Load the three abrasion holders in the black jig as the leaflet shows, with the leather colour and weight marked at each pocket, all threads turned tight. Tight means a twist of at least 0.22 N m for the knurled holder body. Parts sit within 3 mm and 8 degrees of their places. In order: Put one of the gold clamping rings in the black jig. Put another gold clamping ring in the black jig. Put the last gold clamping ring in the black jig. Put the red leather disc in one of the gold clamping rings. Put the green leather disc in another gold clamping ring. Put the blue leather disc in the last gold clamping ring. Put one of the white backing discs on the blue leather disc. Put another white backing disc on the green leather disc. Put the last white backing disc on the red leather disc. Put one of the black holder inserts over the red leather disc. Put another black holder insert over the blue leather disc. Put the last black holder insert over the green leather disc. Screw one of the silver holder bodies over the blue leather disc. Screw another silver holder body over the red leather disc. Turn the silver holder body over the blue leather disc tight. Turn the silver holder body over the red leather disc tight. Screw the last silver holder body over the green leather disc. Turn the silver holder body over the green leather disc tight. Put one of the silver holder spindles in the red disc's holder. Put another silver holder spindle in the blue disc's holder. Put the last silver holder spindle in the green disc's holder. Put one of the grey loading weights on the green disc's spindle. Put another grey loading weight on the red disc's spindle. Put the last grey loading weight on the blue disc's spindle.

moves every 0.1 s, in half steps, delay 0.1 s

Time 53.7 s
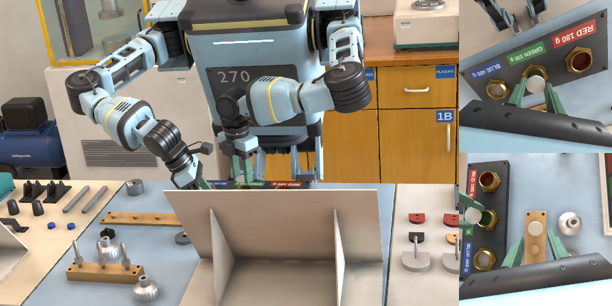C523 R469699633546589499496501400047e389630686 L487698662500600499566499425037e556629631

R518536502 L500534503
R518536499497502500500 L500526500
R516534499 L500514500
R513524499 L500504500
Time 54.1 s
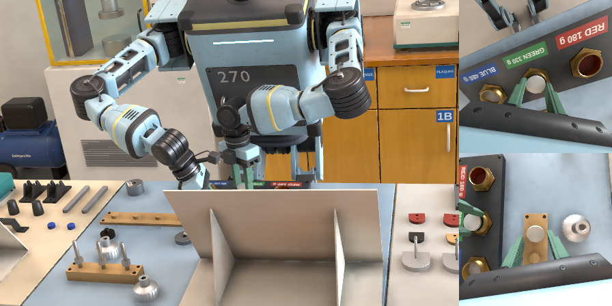C523 R473706633545589497496499400047e393635684 L487703662501600499566499425037e556633632

R507514499
hold
R500500500
R500498500500500500486
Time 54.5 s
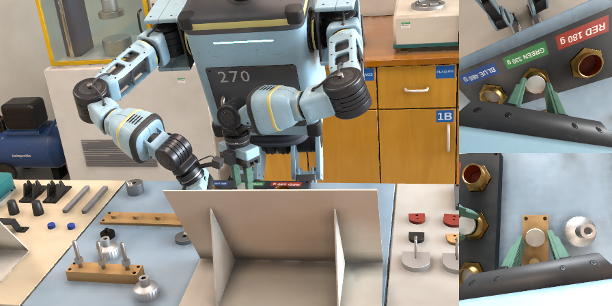C523 R474708633545589497496499400047e394636684 L487703662500600499566499425037e556633632

hold
R500500500
hold
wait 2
L500502500500500500513
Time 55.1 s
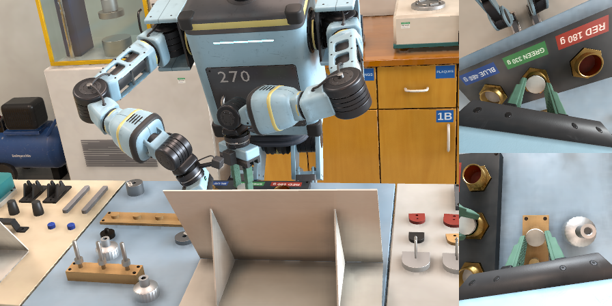C523 R474708633545589497496499400037e393636684 L487703662500600499566499425037e556633632

hold
hold
hold
L503490497
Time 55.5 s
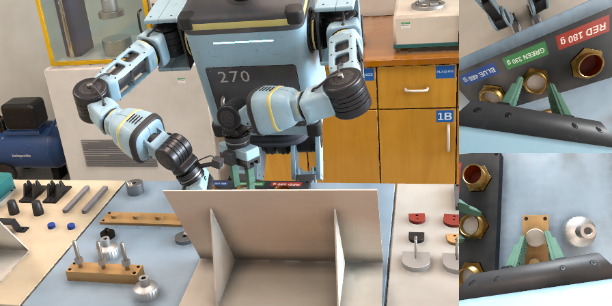C523 R474708633545589497496499400037e393636684 L487704662500600499566499425050e556633632

L506472492500498500500
L520464475500494500500
L540470452500488500497
L557480433500484500500
